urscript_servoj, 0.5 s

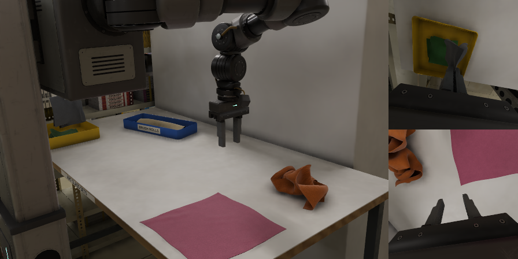R joints 91 16 -114 116 -68 -9 98, 418 -125 162, 0 0 -100, -100 2 0, 45. L joints 91 99 -105 85 -77 1 -104, 253 721 193, 0 -1 -100, -2 -100 1, 3. Torso joints 858. Base. Camera -288 -893 514, 58 76 -29, 79 -61 -4
servoj([1.5899, 0.2855, -1.9870, 2.0173, -1.1882, -0.1520, 1.7184]) # right
rq_move(150) # right
servoj([1.5970, 1.7220, -1.8380, 1.4901, -1.3358, 0.0227, -1.8158]) # left
rq_move(248) # left
set_torso([0.858])
set_base([0.000, 0.000, 0.0000])

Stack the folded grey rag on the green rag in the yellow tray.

servoj([1.5345, 1.6431, -1.8309, 1.1591, -1.3056, 0.1228, -2.0553]) # left
rq_move(255) # left
set_base([0.000, 0.000, -0.0002])
